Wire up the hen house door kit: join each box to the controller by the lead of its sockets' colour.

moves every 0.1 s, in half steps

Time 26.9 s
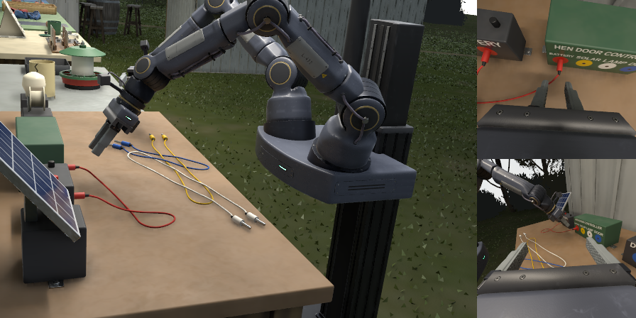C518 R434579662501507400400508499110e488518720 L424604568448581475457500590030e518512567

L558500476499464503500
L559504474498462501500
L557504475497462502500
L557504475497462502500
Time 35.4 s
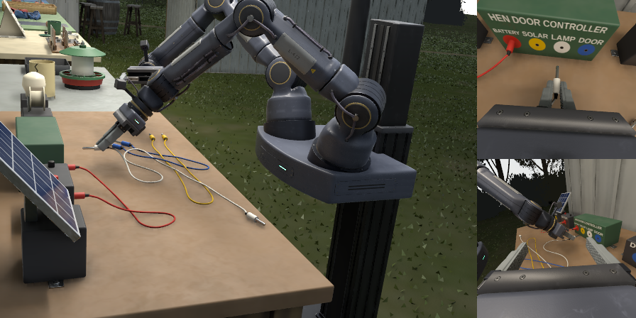C518 R434579661501507400400508499110e488518720 L416612598435571473462501592012e512518595

L458518491501506502500
L481510490
hold
hold
hold
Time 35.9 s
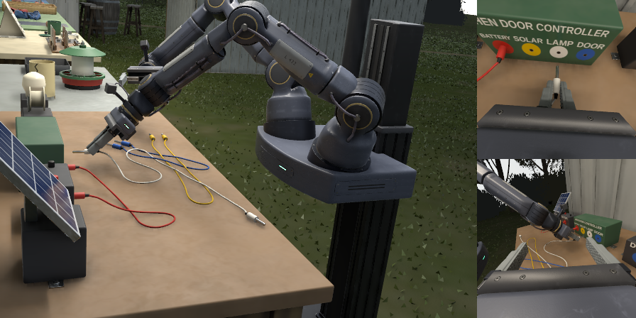C518 R434579662501507400400508499110e488518720 L412614597434571474463500593012e509523593

L486498492
L469498486501498497500
L466498485
L475496489
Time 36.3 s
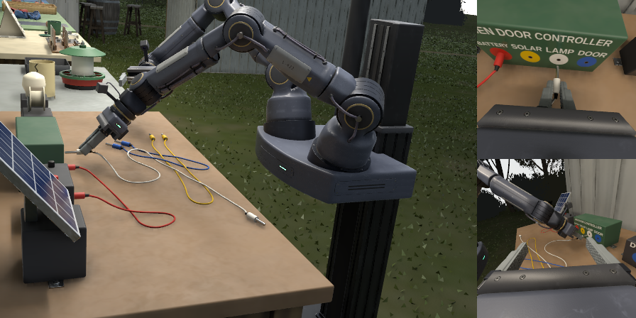C518 R434579661501507400400509499110e488518720 L407614595435572474462500593012e506527590

L482496492
L483498491
L481498490
L477498488499500503500
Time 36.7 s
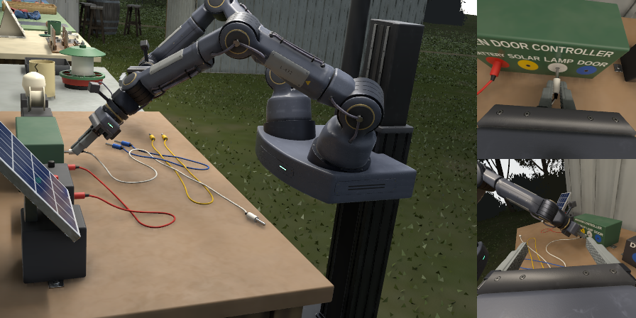C518 R434579662501507400400508499110e488518720 L402614594435572474463500593012e504531588

L474496487
L471496486499500503500
L469494486
L468494484499500505500
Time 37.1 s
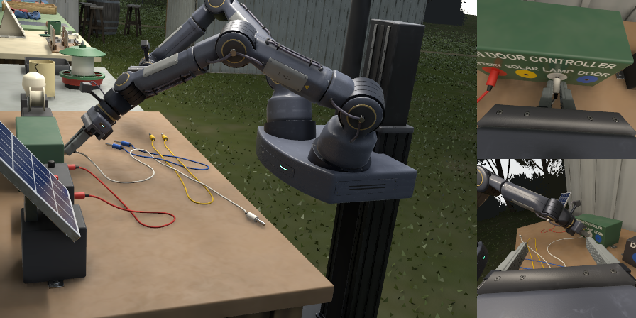C518 R434579662501507400400508499110e488518720 L398614592435572474462500593012e502536586

L477494488
hold
hold
L482494489
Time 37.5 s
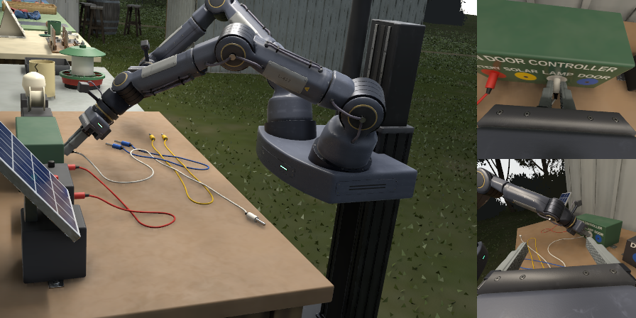C518 R434579662501507400400508499110e488519720 L397614592436572474462501593012e502537586

L492496493500502504500
L503498498499502503500
L504498500499500503500
hold
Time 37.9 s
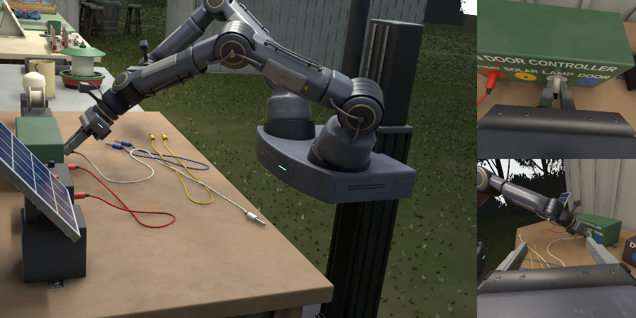C518 R434579661501507400400509499110e488519720 L397614592435571474463500593012e502536586

hold
hold
hold
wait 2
L506496499
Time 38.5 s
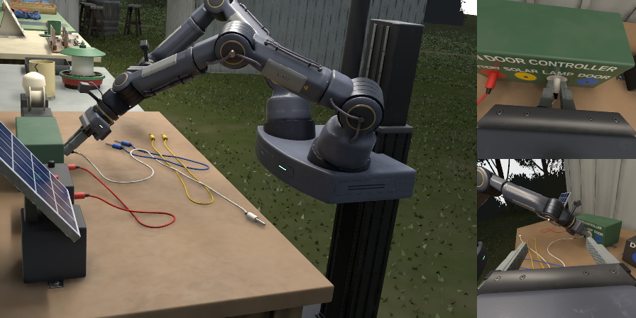C518 R434579662501507400400509499110e488518720 L397614592435571474463500593012e502536586

hold
hold
L506496499500500500517
hold
hold
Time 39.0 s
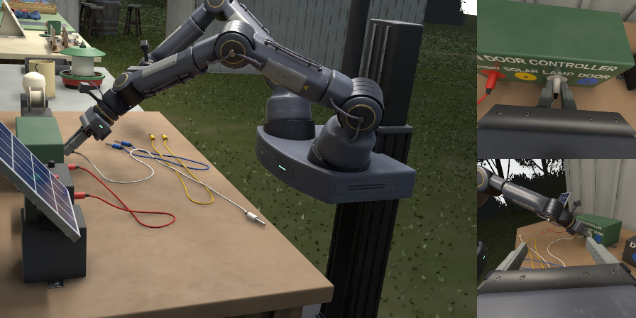C518 R434579662501507400400508499110e488518720 L398614591435571474463500593022e502535586

hold
hold
hold
R504500495500500500496 L504496500
R518504476503496501500 L523484508
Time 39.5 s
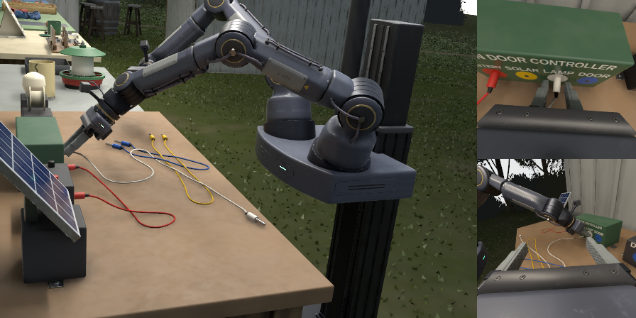C518 R434579661502507400400509499110e488518720 L398614592435571474463500593029e502535586

R533510453507492501489 L545468514e523448512
R547514429511488503500 L562446515e536424511
R557520415514486504484 L569432504e547416501
R564522406514484504500 L563432469
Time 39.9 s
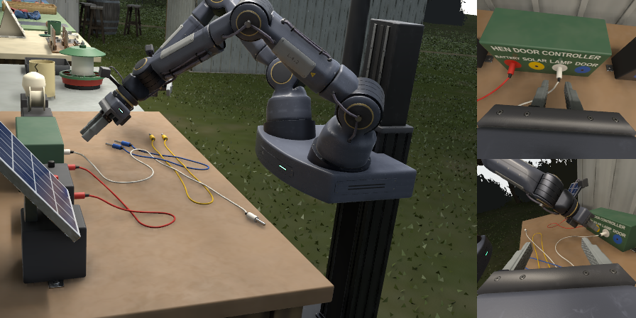C518 R444583645510515402401507491093e488515716 L411602594434571474463500593029e510519587

R565524408514484504493 L554440433
R564524406515484503500 L546444412
R562524407516486504493 L544446408
R563522409515486505500 L545446410
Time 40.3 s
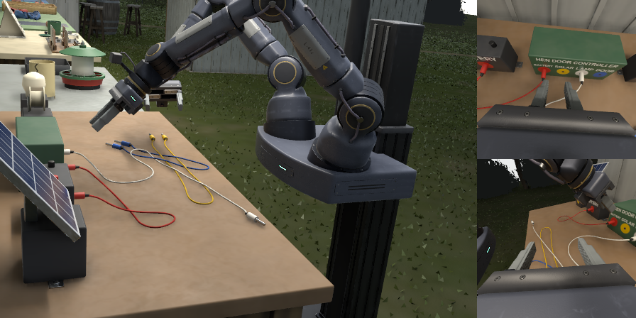C518 R458589625521526406402506480079e486512708 L421591575435571474463500593029e521507576

R563522409513484506494 L545446410
R561522410513484506500 L543448414
R562524407515486505493 L543446409
R563524409515486505500 L545446410
